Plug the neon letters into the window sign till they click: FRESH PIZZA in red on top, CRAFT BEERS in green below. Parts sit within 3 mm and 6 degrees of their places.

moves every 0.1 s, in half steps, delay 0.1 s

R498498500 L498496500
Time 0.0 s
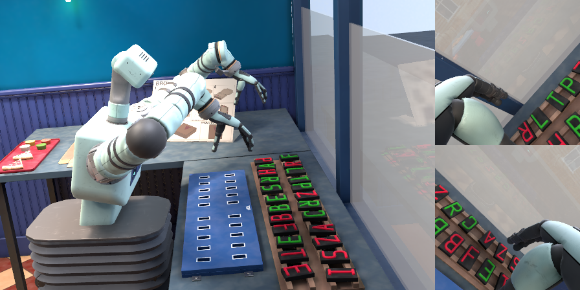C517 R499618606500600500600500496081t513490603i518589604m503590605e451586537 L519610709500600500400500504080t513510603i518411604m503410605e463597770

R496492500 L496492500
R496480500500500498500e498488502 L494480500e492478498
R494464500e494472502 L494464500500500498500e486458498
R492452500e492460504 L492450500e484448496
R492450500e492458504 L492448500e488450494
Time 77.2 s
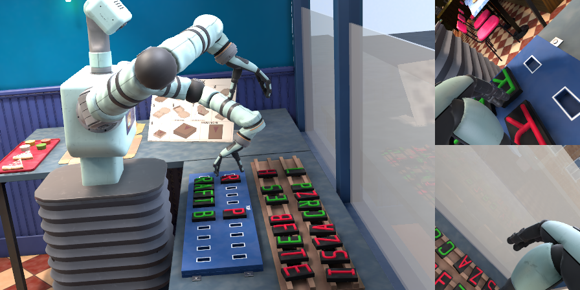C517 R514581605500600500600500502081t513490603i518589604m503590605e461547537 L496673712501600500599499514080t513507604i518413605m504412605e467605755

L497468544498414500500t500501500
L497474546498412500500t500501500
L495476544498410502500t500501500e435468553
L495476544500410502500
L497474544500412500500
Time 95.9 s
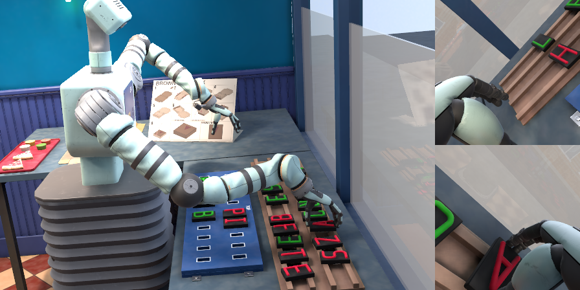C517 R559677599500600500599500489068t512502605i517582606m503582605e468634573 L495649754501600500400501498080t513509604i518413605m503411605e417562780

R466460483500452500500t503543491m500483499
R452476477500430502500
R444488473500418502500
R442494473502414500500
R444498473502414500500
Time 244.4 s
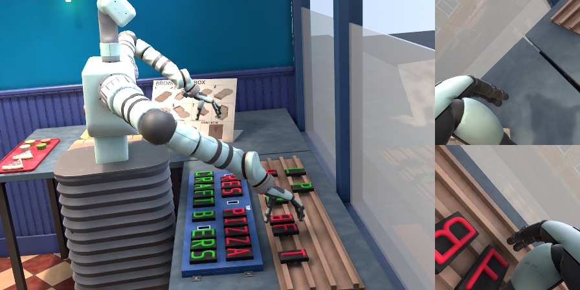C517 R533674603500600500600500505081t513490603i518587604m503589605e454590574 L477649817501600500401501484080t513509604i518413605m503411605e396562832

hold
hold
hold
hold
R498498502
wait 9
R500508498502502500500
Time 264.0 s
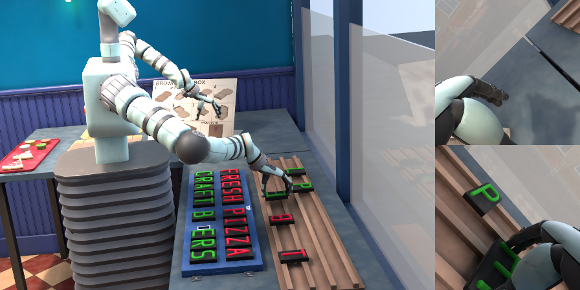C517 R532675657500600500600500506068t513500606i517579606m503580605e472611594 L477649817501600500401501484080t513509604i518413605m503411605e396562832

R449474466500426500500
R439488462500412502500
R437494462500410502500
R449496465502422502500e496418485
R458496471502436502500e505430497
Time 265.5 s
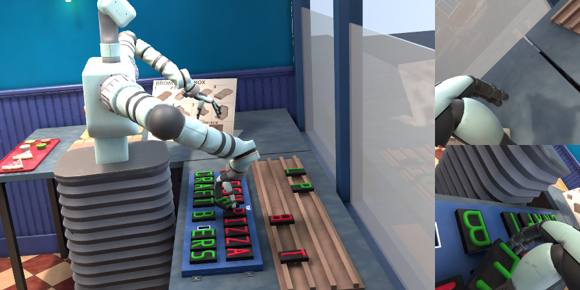C517 R490670630500600500437500578068t513500606i517579606m503580605e459588576 L477649817501600500401501484080t513509604i518413605m503411605e396563832

R440502460500410500500
R445508465498418502500
R452514470498430502500
R467512479500452502500t501542494
R483508489500474502500
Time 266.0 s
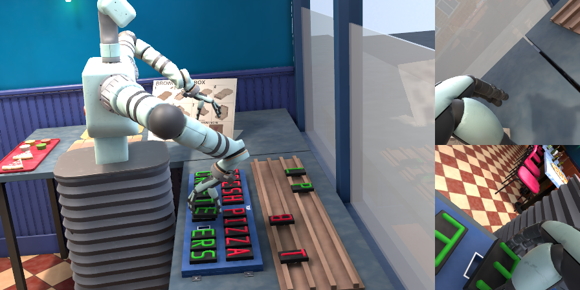C517 R475672621500600500401500511068t513500606i517579606m503580605e459588576 L477649817501600500401501484080t513509604i518413605m503411605e396563832

R492504497498488500500
R496502499
hold
hold
R501506494500502500500
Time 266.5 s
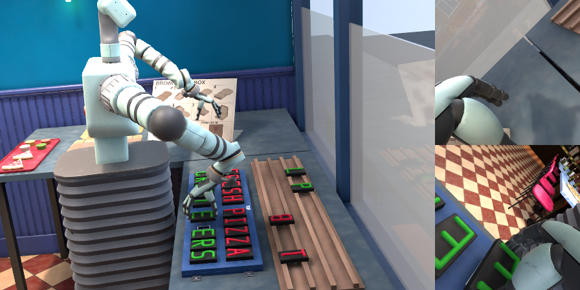C517 R473673619500600500400500498068t512499605i517579606m503580605e459589577 L477649817501600500401501484080t513509604i518413605m503411605e396563832

R503516492502504500500
R501518494
R500514498500502500500
R498512500
R498512500
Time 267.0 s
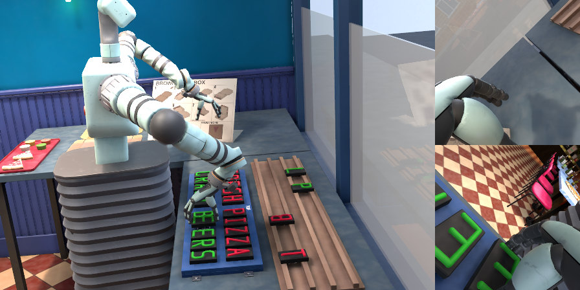C517 R474677618500600500400500501068t512499605i517579606m503580605e459591577 L477649817501600500401501484080t513509604i518413605m503411605e396563832

R498510500
R498510500t504542494
R498512498
R500512498
R500514498
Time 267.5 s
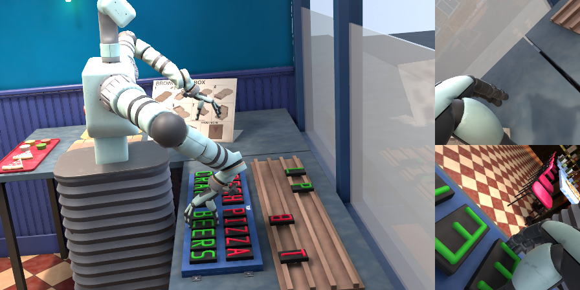C517 R474680619500600500400500501068t512500605i517579605m503580605e460594578 L477649817501600500401501484080t513509604i518413605m503411605e396563832

R500516498
R500516498t503543494i500471498
hold
hold
R498506498t501522500i499485500m500493500
R496498497t500499500i499500500m500499500
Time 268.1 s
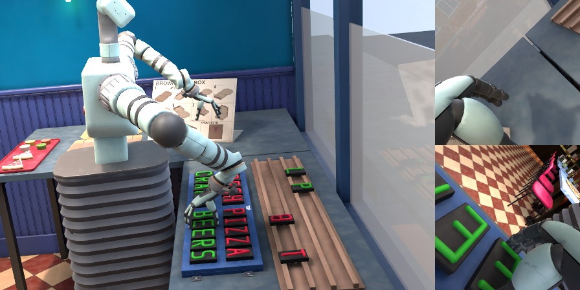C517 R474681619500600500400500501068t512499605i518579605m503580605e460594578 L477649818501600500401501484080t513509604i518413605m503411605e396563832

R498496500i500501500m500501500
R498492500t500499500i500502500m500502500
R498484500t500499500i500502500m500502500
R498474500500502500500t500498500i500502500m500502500
R502462498500512500500t501495499i500505500m500506500
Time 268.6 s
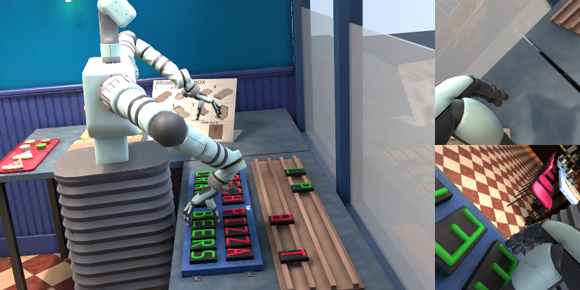C517 R474678619500600500400500501074t512496605i517583605m503583605e460593577 L477649817501600500401501484080t513509604i518413605m503411605e396563832

R509454495500524500500i500505500m500505500
R520456489500548500500
R530462487500570500500
R537470486500582500500t500499500
R537474484502584500500
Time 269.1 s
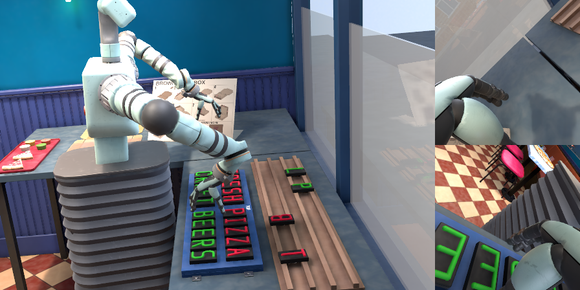C517 R479668617500600500410500543081t513492604i517588605m503588605e455584574 L477649817501600500401501484080t513509604i518413605m503411605e396563832

R537476484502584500500
R537476486500586500500
R537474486500586500500
R537474486500584500500
R535476485500584498500
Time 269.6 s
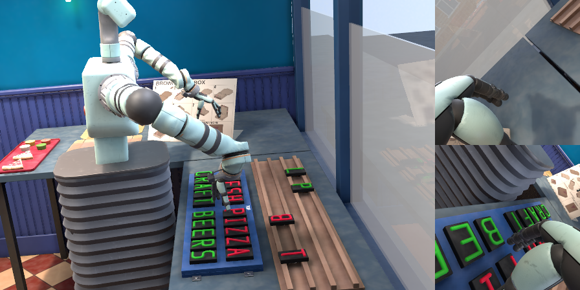C517 R490661612499600500469499595081t513491604i517588605m503588605e447575571 L477649817501600500401501484080t513509604i518413605m503411605e396563832

R535476485500584498500
R537476486500584500500
R536476488500586500500
R534476487498586500500
R532478487498582500500
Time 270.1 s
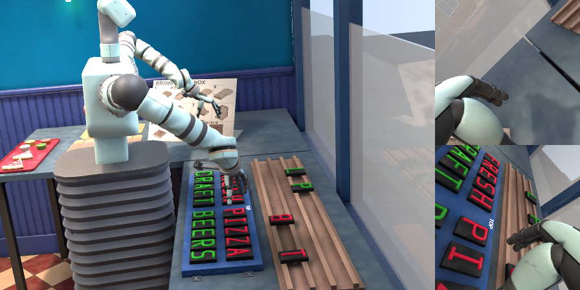C517 R501655608499600500548500587081t513491604i517588605m503588605e440566570 L477649817501600500401501484080t513509604i518413605m503411605e396563832

R528480490500568498500
R521482493500552498500
R519484495500546500500
R519486495500548500500
R519484493500550500500
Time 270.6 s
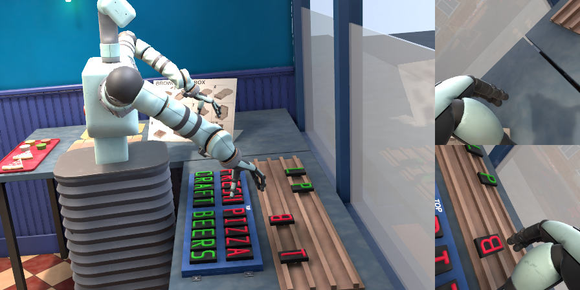C517 R508651606499600500588501547081t513491604i517588605m503588605e437561571 L477649817501600500401501484080t513509604i518413605m503411605e396563832

R522484491500550498500
R517486493500538498500
R509490495500522498500
R502494498500510498500
hold
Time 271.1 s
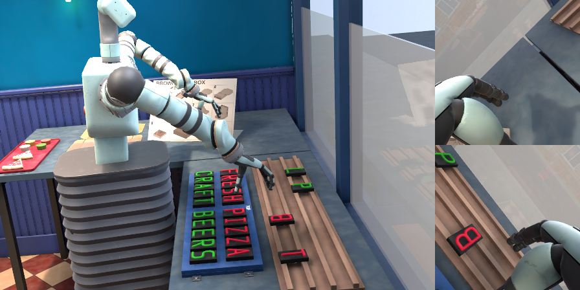C517 R512649604500600500599500516081t513491604i517588605m503588605e437561571 L477649817501600500401501484080t513509604i518413605m503411605e396563832

hold
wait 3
R498498502
hold
hold
hold
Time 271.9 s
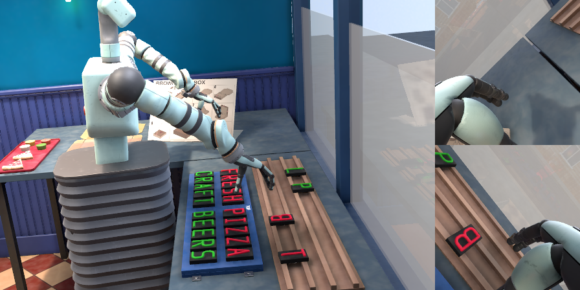C517 R512649605500600501599500516081t513491604i517588605m503588605e438562571 L477649817501600500401501484080t513509604i518413605m503411605e396563832

hold
hold
hold
hold
hold
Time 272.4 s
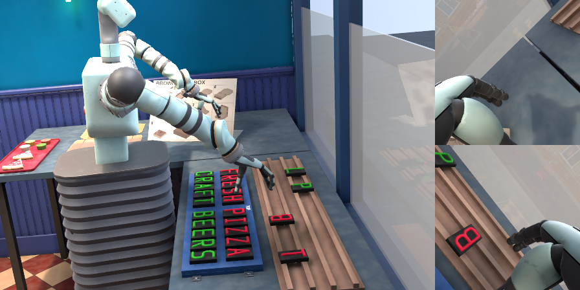C517 R512649605500600501599500516081t513491604i517588605m503588605e438562571 L477649817501600500401501484080t513509604i518413605m503411605e396563832

done
